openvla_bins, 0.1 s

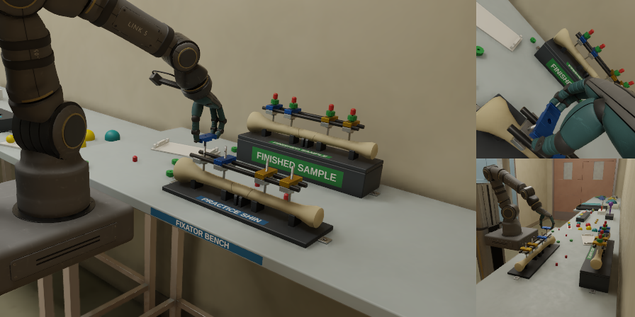R -71 -53 1056, -7 95 31, 62 -20 76, 48, tips 13 8 105, 20 68 105, 6 68 105. Base. Camera 423, 7 -95 -31

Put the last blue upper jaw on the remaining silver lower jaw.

127 135 130 128 128 128 106 128 128 128 128 128 128 128 128 128 128 128 128
